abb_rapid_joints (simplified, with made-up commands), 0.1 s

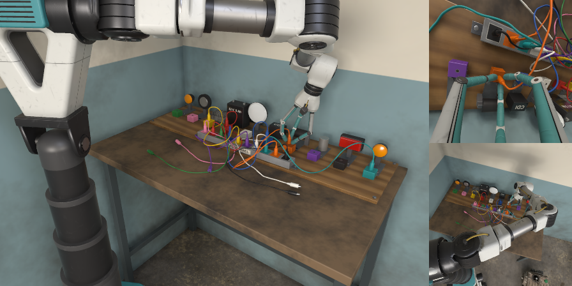R joints 74 82 -100 84 108 -55 -54, 463 -600 63, 17 25 -95, 66 69 30, 17, tips 0 -15 200, 13 7 199, -13 8 200. Torso joints 457. Base. Camera -655 -488 608, 88 13 -46, 14 -99 -1
MoveAbsJ [74.4,82.4,-100.3,83.8,107.9,-54.8,-53.8], v10, fine, tool0;
g_MoveTo 16.8;
Set_thumb [0.0,-14.8,199.8];
Set_index [12.8,6.9,199.3];
Set_middle [-12.9,7.7,199.5];
Set_torso [457.1];
Set_base [0.0,0.0,0.0];

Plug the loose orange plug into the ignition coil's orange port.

MoveAbsJ [75.4,80.8,-100.3,85.8,100.5,-58.8,-57.1], v80, fine, tool0;
Set_thumb [0.0,-15.0,199.8];
Set_index [12.6,7.3,200.0];
Set_middle [-12.7,7.8,199.6];
Set_base [-0.1,0.0,0.0];
